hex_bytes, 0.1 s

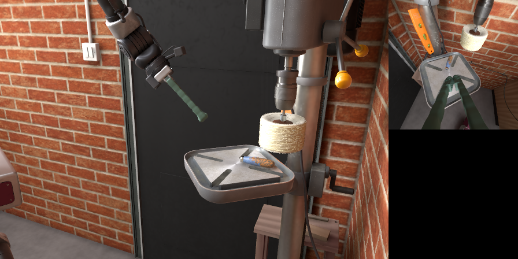R 18 246 830, 67 71 -19, -3 -23 -97, 0. Camera 1355, 0 33 94, 100 0 0

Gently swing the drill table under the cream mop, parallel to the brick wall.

7B86E48578A97A47B1FFF
